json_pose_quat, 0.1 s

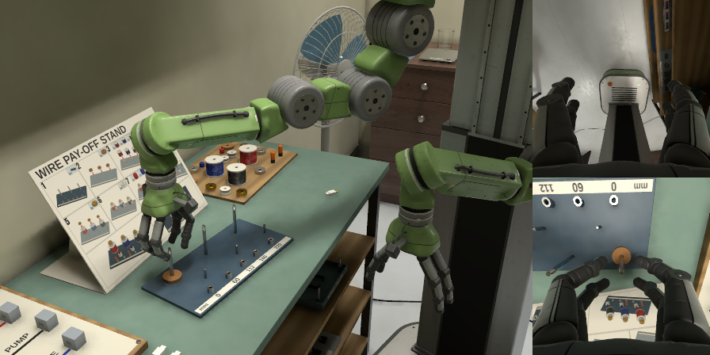R 618 -403 93, 1 0 -100, 99 12 1, 37, tips 19 -27 147, 18 27 146, -18 26 147, -18 -26 146. L 387 35 71, 0 0 -100, 0 -100 0, 126, tips 18 74 147, 18 -74 147, -18 -74 147, -18 74 147. Base. Camera 1205 431 748, -65 -61 -45, -67 74 -3
{"right": {"position": [0.618, -0.403, 0.093], "rotation": [0.003, 0.664, 0.748, 0.002], "gripper": 0.037, "thumb": [0.019, -0.027, 0.147], "index": [0.018, 0.027, 0.146], "middle": [-0.018, 0.026, 0.147], "ring": [-0.018, -0.026, 0.146]}, "left": {"position": [0.387, 0.035, 0.071], "rotation": [0.001, -1.000, 0.000, 0.001], "gripper": 0.126, "thumb": [0.018, 0.074, 0.147], "index": [0.018, -0.074, 0.147], "middle": [-0.018, -0.074, 0.147], "ring": [-0.018, 0.074, 0.147]}, "base": [0.000, 0.000, 0.000]}

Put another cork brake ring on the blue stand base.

{"right": {"position": [0.618, -0.403, 0.104], "rotation": [0.000, 0.664, 0.747, 0.001], "gripper": 0.038, "middle": [-0.018, 0.027, 0.147], "ring": [-0.018, -0.027, 0.146]}}
